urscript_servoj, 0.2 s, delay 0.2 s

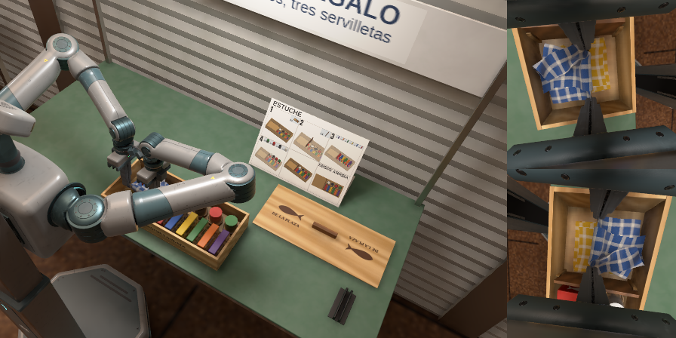R joints 95 46 -102 139 92 -82 4, 377 -189 71, -12 0 -99, 99 -2 -12, 2. L joints 107 4 -111 120 103 -63 20, 377 -57 73, -13 0 -99, -99 -4 12, 2. Torso joints 695. Base. Camera -308 -882 1390, 59 26 -77, 49 -87 8
servoj([1.6494, 0.7952, -1.7749, 2.4290, 1.6143, -1.4256, 0.0677]) # right
rq_move(252) # right
servoj([1.8593, 0.0728, -1.9398, 2.0882, 1.7939, -1.0955, 0.3492]) # left
rq_move(251) # left
set_torso([0.695])
set_base([0.000, 0.000, 0.0000])

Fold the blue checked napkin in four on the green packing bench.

servoj([1.6106, 0.7969, -1.7887, 2.4397, 1.6392, -1.4126, 0.0702]) # right
rq_move(249) # right
servoj([1.8134, 0.0688, -1.9430, 2.0943, 1.8257, -1.0792, 0.3417]) # left
rq_move(249) # left
